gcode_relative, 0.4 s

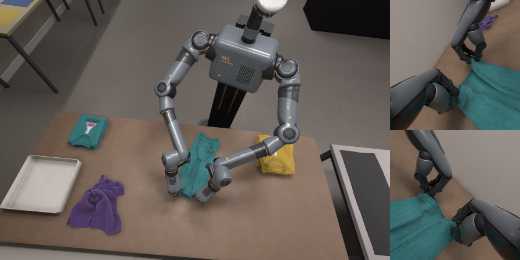R 686 -65 63, -7 -1 -100, 87 49 -6, 0, tips 17 44 121, 25 58 124, 6 59 124, -13 53 121. L 668 65 60, -8 -2 -100, -91 41 7, 0, tips 15 -49 120, 24 -55 124, 6 -54 124, -13 -50 121. Base. Camera 877 40 1085, -48 -13 -87, -39 92 7

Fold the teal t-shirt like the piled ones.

T1 G91 G1 X-11.6 Y-0.2 Z15.9 A-0.1 B-1.1 C0.0 S0.0
T2 G91 G1 X-8.6 Y0.9 Z16.5 A0.1 B-1.1 C0.0 S0.0
